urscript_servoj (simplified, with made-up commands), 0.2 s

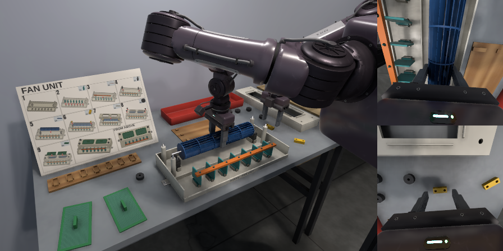R joints 102 13 -127 85 -56 14 -123, 511 -71 33, 0 0 -100, -96 -27 0, 60. L joints 105 52 -124 115 -67 0 70, 415 235 59, 0 0 -100, 98 17 0, 57. Torso joints 703. Base. Camera -264 601 569, 81 -30 -51, -35 -94 1
right: servoj([1.7756, 0.2267, -2.2177, 1.4857, -0.9829, 0.2420, -2.1481])
right: rq_move(115)
left: servoj([1.8401, 0.9077, -2.1578, 2.0068, -1.1636, -0.0054, 1.2238])
left: rq_move(124)
set_torso([0.703])
set_base([0.000, 0.000, 0.0000])

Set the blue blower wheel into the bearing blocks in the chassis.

left: servoj([1.8283, 0.9039, -2.1603, 1.9996, -1.1538, -0.0136, 1.2210])
left: rq_move(133)
set_base([0.000, 0.000, 0.0002])
